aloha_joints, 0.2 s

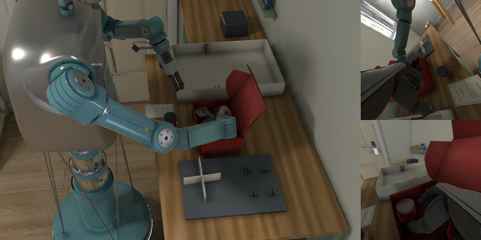R joints 46 3 -46 39 88 -54 -27, 483 42 838, -46 50 -73, 75 66 -2, 54, tips 15 12 125, 21 81 126, 4 81 126. L joints 12 34 -27 133 -141 81 155, 355 145 950, 21 14 -97, -37 93 5, 64, tips 15 -7 124, 21 -86 125, 4 -86 125. Torso joints 390. Base. Camera 206 -1073 2049, 10 68 -73, 99 -13 1
[0.202, 0.597, -0.477, 2.330, -2.462, 1.417, 2.705, 0.67, 0.015, -0.007, 0.124, 0.021, -0.086, 0.125, 0.004, -0.086, 0.125, 0.802, 0.044, -0.799, 0.686, 1.541, -0.950, -0.474, 0.56, 0.015, 0.012, 0.125, 0.021, 0.081, 0.126, 0.004, 0.081, 0.126, 0.390, 0.000, 0.000, 0.000]

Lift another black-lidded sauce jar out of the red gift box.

[0.202, 0.597, -0.477, 2.330, -2.462, 1.417, 2.705, 0.67, 0.015, -0.007, 0.125, 0.021, -0.086, 0.125, 0.004, -0.086, 0.125, 0.784, 0.044, -0.810, 0.722, 1.525, -0.933, -0.443, 0.56, 0.015, 0.012, 0.125, 0.021, 0.082, 0.126, 0.004, 0.081, 0.126, 0.390, 0.000, 0.000, 0.000]
